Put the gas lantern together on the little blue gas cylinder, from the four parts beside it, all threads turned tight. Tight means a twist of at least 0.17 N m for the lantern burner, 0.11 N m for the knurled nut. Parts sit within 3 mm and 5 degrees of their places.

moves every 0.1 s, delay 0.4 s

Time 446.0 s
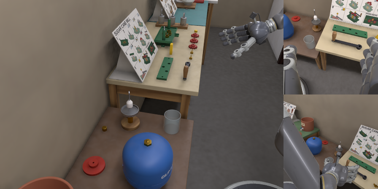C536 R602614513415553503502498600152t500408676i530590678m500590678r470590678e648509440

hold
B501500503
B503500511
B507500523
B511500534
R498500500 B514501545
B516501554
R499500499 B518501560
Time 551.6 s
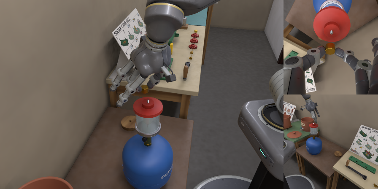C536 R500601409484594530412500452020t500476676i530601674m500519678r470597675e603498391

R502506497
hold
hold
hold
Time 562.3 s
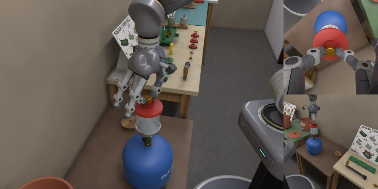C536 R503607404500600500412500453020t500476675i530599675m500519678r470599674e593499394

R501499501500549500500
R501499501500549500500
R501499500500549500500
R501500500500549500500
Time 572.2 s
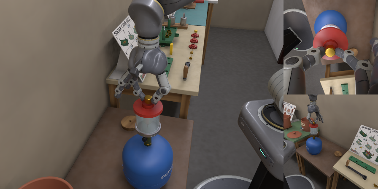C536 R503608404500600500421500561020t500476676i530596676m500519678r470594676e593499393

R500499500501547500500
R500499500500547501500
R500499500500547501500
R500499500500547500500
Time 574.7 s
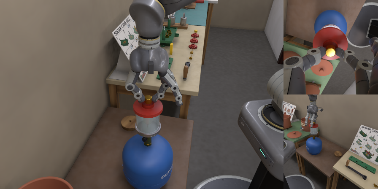C536 R503607404500600500600500508022t500476676i530596676m500521679r470594676e593499393

R500500500500456500500t500498500i500517490r500517491
R500500500500453500500i500516490r500520488
R500500501500453500500i500516489m500501500r500514490
R500500500500453500500i500513490r500511492
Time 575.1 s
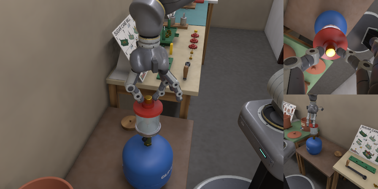C536 R503607404500600500591500541030t500472676i530598675m500525678r470597675e593499393

R500500500500452500500r500508494
R500500500500452500500i500503497
R499500500500453500500i500505496r500504497
R499500500500453500500
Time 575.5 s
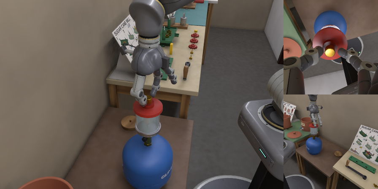C536 R503607404500600500541500591033t500471676i530621660m500527678r470618662e593499393

R500500500500452500500i500503497
R500500500500452500500
R500500500500453500500
R499500500500453500500
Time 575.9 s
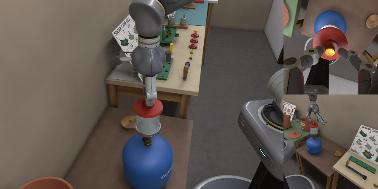C536 R503607404500600500469500595033t500471676i530624658m500527678r470625657e593499393

R500500499500452500500
R500500499500452500500
R500500499500453500500
R500500500500453500500
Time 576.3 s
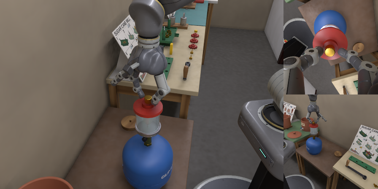C536 R503607404500600500413500550033t500471676i530624657m500527678r470625657e593499393

R500500500500453500500
R500499500500453500500
R500499500500452500500
R500500500501452500500
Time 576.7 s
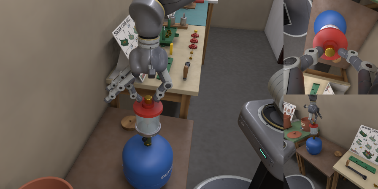C536 R503607404500600500402500479033t500471676i530624657m500527678r470625657e593499393

R501500500501453500500
R501500500500453499500
R501500500500453499500
R500500500500453500500
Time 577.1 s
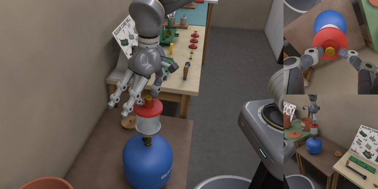C536 R503607404500600500442500419033t500471676i530624657m500527678r470625657e593499394

R500500499500452500500
R501500500500453500500
R500500501500467500500
R500500500500487500500
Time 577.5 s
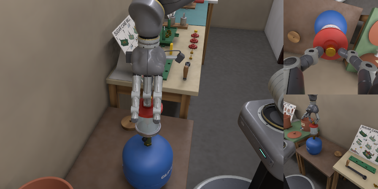C536 R503607404500600500511500401033t500471676i530624657m500527678r470625657e593499394

hold
hold
hold
hold
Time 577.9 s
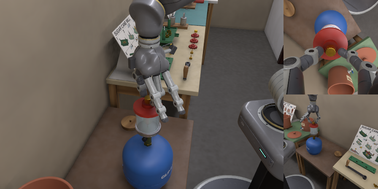C536 R503607404500600500556500417033t500471676i530624657m500527678r470625657e593499394

hold
R500501500
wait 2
Rt500502500m500499500
Rt500505500m500496500
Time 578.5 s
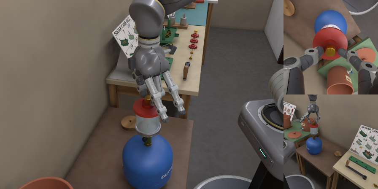C536 R503607403500600500556500417033t500471676i530624657m500527678r470625657e593499394

R501499500500501500500t500505500m500496500
Rt500505500m500496500
R500500500500501500500t500502500m500496500
R500500500500502500500t500500499m500496500
R500500500500503500500m500496500
R500500500500505500500t500503499m500498499
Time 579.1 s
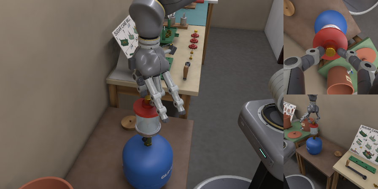C536 R503607403500600500555500416026t500475676i530624657m500524678r470625657e594499394

R500500500500514500500t500507499i500497503m500494498r500498502
R500500500500524500500t500510497i500493506m500489495r500493506
R500500500500535500500t500511497i500493506m500486495r500491508
R500500499500543500500i500492506r500491507
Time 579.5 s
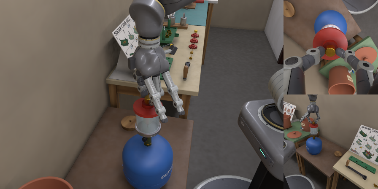C536 R503607403500600500552500414023t500475676i530624657m500521678r470625657e593499394

R500500499500547500500i500492506r500492506
R500500500500548500500i500492506r500492506
R499500500500549500500i500492505r500492505
R499499500500549500500i500492505r500494504
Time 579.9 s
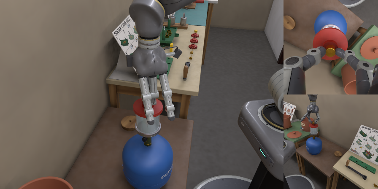C536 R503607404500600500511500401020t500477676i530618663m500520677r470618663e593499394

R500499500500549500500i500492505
R500500500500549500500i500492504r500496502
R499500500500548501500
R499499500500549501500
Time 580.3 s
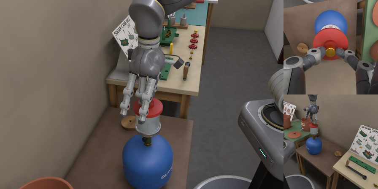C536 R503607404500600500441500419020t500477676i530608670m500520677r470608670e593499394

R500499500500549500500i500495502r500496502
R500500500500549500500
R500500501500549500500r500496502
R500499501500549500500
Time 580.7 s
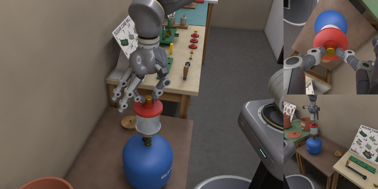C536 R503607404500600500402500481020t500477676i530599674m500520677r470603673e593499393

R500500501500549500500r500497501
R500500501500548501500
R500499500500547501500r500497501
R500499501500547500500
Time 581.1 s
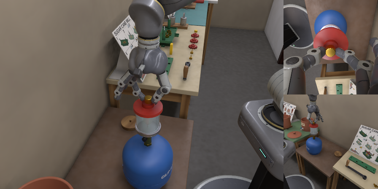C536 R503607404500600500416500554020t500477676i530595676m500520677r470599675e593499393

R500500501500547500500
R500500500500547500500
R501499500500546500500
R501500500500546500500
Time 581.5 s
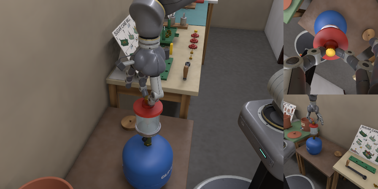C536 R503607404500600500474500596020t500477676i530595676m500520678r470596676e593499393

R501500500500547500500
R501499500500547500500
R500499500500547500500
R501500500500547500500
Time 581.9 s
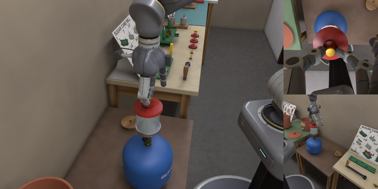C536 R503607404500600500544500590020t500477676i530595676m500520678r470595676e593499393

R501500500500543500500
R500499500500527500500
hold
hold
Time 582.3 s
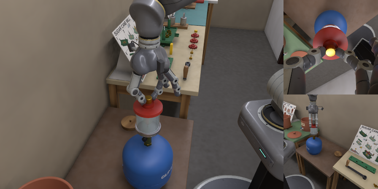C536 R503608404500600500592500538020t500477676i530595676m500520678r470595676e593499393

hold
Rt500505499m500493498
Rt500499500m500499500
R501499500500499500500t500498500m500501500
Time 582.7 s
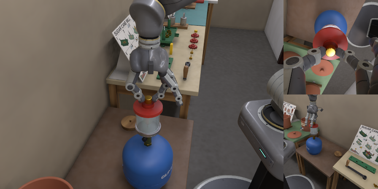C536 R503608404500600500600500506020t500477676i530595676m500520678r470595676e593499393

R501500500500496500500t500497500m500503500
R500500500500487500500t500497500m500504500
R500500500500476500500t500496500i500508496m500505500r500508496
R500500500500465500500i500517491r500518490
R500500501500457500500i500517490r500520488
